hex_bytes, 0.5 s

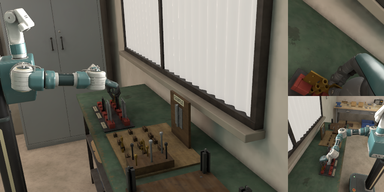R -228 638 1851, 5 100 3, 96 -5 27, 0, tips 15 41 125, 23 53 126, 6 54 125, -10 42 56, -22 41 51. Base. Camera 1490, -2 33 95, 100 6 0

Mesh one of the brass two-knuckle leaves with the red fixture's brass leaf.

88E7EA8117ED80D801FEC800800800800800800800800800800800800800800800800800800
